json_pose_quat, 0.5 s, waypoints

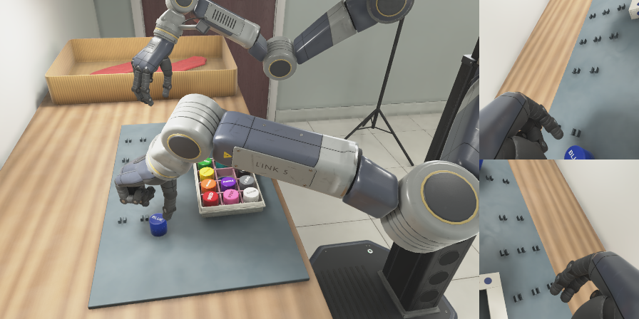R 644 -215 112, 0 -1 -100, 76 65 0, 39, tips 15 20 124, 24 74 125, 6 74 125, -10 41 66, -21 39 60. L 646 148 69, 0 0 -100, -71 71 0, 24, tips 15 -20 124, 15 -74 125, 7 -44 74, -9 -40 66, -21 -39 59. Base. Camera 591 648 513, -15 -80 -57, -99 17 3
{"right": {"position": [0.644, -0.215, 0.112], "rotation": [0.001, 0.421, 0.907, -0.003], "gripper": 0.039, "thumb": [0.015, 0.020, 0.124], "index": [0.024, 0.074, 0.125], "middle": [0.006, 0.074, 0.125], "ring": [-0.010, 0.041, 0.066], "little": [-0.021, 0.039, 0.060]}, "left": {"position": [0.646, 0.148, 0.069], "rotation": [0.002, -0.383, 0.924, 0.000], "gripper": 0.024, "thumb": [0.015, -0.020, 0.124], "index": [0.015, -0.074, 0.125], "middle": [0.007, -0.044, 0.074], "ring": [-0.009, -0.040, 0.066], "little": [-0.021, -0.039, 0.059]}, "base": [0.000, 0.000, 0.000]}

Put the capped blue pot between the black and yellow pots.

{"right": {"position": [0.644, -0.216, 0.111], "index": [0.024, 0.073, 0.125], "middle": [0.006, 0.073, 0.125]}, "left": {"position": [0.645, 0.150, 0.047], "rotation": [0.003, -0.383, 0.924, 0.000], "gripper": 0.021, "thumb": [0.015, -0.024, 0.124], "index": [0.014, -0.070, 0.125], "ring": [-0.009, -0.040, 0.065]}}
